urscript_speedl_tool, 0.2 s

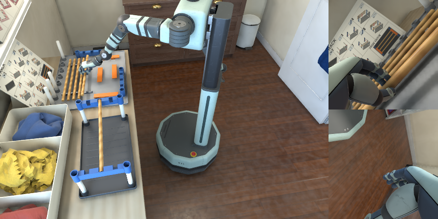R 375 1296 1515, 28 84 46, -96 25 13, 81, tips 13 -10 103, 18 89 104, 3 90 105, -11 90 102. L -501 984 1213, -33 94 -5, 93 34 14, 11, tips 13 -30 104, 20 -54 105, 5 -54 105, -8 -34 49. Base. Camera 1854, 0 74 67, 100 0 0

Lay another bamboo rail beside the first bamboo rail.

speedl(in_tool([0.000, 0.000, 0.000, 0.00, 0.00, 0.00]), a=5) # right
rq_move(0) # right
set_thumb([0.000, 0.000, 0.000]) # right
set_index([0.000, 0.000, 0.000]) # right
set_middle([0.000, 0.000, 0.000]) # right
set_ring([0.000, 0.000, 0.000]) # right
speedl(in_tool([-0.070, -0.047, -0.160, -0.06, -0.02, 0.01]), a=5) # left
rq_move(255) # left
set_thumb([0.000, 0.000, 0.000]) # left
set_index([0.000, 0.000, 0.000]) # left
set_middle([0.000, 0.000, 0.000]) # left
set_ring([0.000, -0.005, -0.003]) # left
set_base([0.000, 0.000, 0.00])
